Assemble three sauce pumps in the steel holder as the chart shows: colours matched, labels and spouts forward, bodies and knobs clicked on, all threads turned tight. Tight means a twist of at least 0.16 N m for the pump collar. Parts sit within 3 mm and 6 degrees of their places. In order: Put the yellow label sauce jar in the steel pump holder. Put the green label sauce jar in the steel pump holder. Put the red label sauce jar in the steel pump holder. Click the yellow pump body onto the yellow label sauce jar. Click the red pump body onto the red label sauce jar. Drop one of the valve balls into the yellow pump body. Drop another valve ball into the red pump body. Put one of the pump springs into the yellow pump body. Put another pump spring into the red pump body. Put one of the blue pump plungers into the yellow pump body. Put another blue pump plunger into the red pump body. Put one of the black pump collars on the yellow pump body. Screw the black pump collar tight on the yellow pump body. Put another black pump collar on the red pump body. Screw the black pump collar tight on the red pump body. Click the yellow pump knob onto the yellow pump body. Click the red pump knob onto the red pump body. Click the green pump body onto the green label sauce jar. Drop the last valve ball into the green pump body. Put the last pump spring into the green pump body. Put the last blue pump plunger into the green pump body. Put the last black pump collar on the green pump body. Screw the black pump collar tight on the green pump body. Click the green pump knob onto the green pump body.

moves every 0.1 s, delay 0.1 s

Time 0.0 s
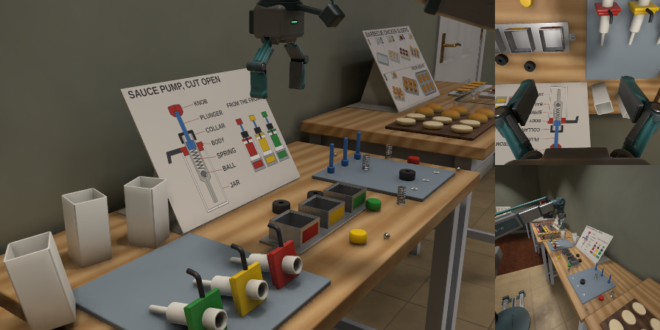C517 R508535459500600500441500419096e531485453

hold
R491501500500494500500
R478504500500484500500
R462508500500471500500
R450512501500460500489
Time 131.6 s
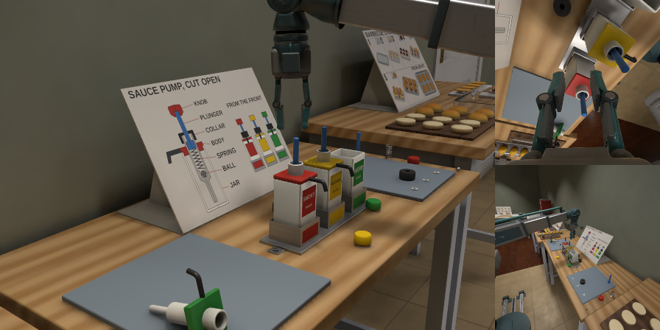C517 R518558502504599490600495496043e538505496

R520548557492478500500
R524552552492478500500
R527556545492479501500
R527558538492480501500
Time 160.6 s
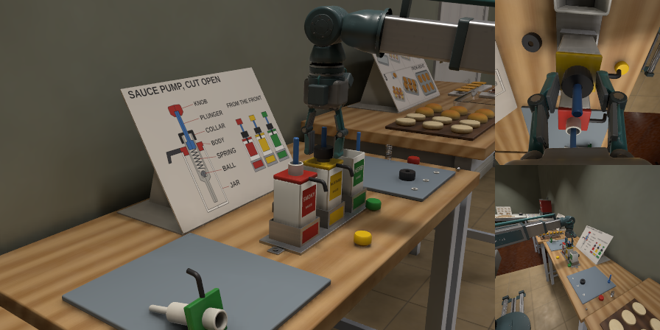C517 R532568497500600500595500468046e554514486

R500500500500434500500
R500500500500437500500
R500500500500456500500
hold
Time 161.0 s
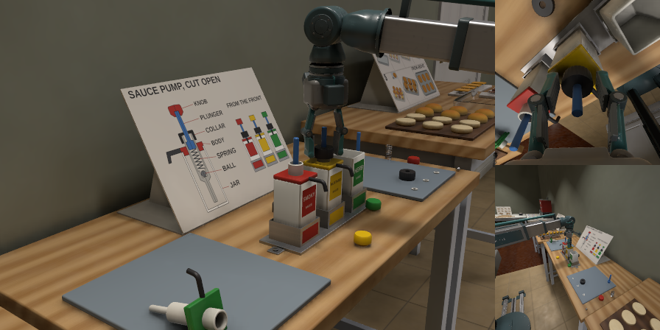C517 R532568497500600500592500540046e554514486

hold
R500500500500499501481
hold
hold
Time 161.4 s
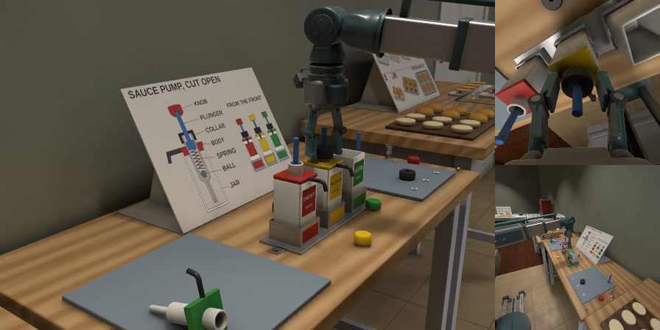C517 R532568497500600500589500545044e555514486

hold
hold
hold
R500500500500504500500
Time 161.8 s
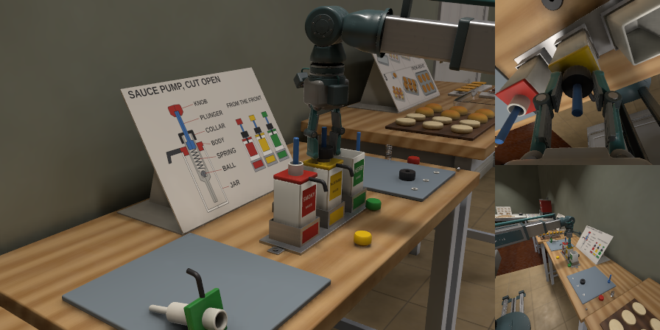C517 R532568497500600500589500545037e555514486

R500500500500523500500
R500500500500545500500
R500500500500560500500
R500500500500565500500
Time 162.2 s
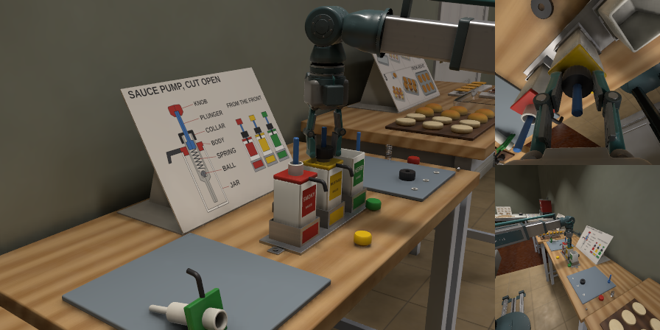C517 R532568497500600500600500503037e555514486

R500500500500566500500
R500500500500566500500
R500500500500566500500
R500500500500567500500
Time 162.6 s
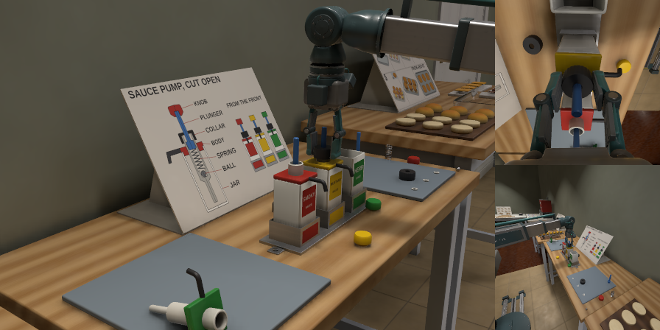C517 R532568497500600500571500429037e555514486

R500500500500567500500
R500500500500567500500
R500500500499566500500
R500500500500566500500
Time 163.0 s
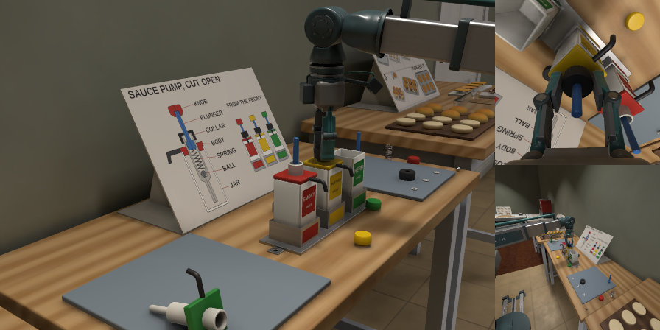C517 R532568497500600500496500400037e555514486

R500500500500567500500
R500500500500567500500
R500500500500567500500
R500500500500566500500
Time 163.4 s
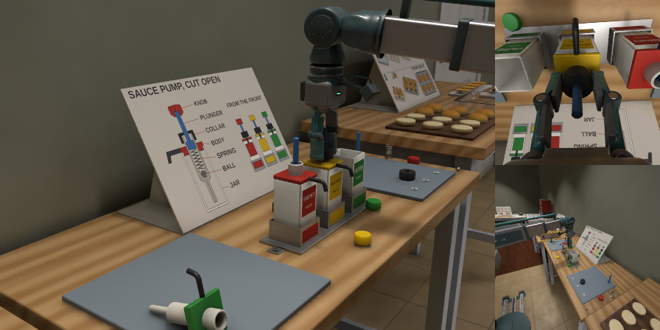C517 R532568497500600500424500435037e554514486

R500500500500567500500
R500500500500567500500
R500499500500567500500
R500499500500566500500
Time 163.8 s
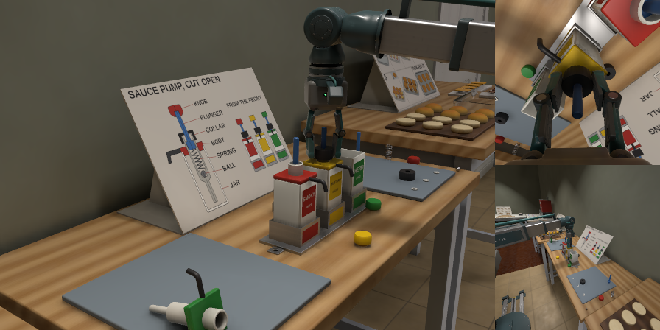C517 R532568497500600500400500502037e554514486

R501499500500567500500
R501499500500567500500
R500499500500568500500
R500500500500564500500
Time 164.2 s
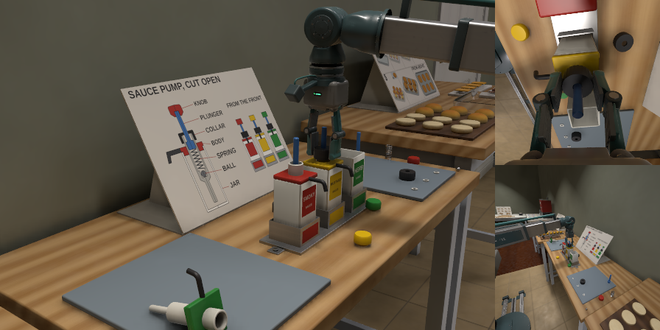C517 R532568497500600500441500580037e554514486

R500500500500545500500
R500500500500524500500
hold
hold
